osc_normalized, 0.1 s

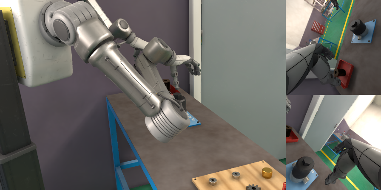R 565 -264 232, 32 -2 -95, 94 -13 32, 100, tips 9 -7 134, 25 109 136, 7 109 136, -11 109 132. L 678 65 232, 34 18 -92, -47 88 0, 79, tips 11 -3 134, 25 -99 135, 7 -99 136, -11 -99 131. Base. Camera -409 -979 624, 66 66 -35, 69 -72 -6

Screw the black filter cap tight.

done
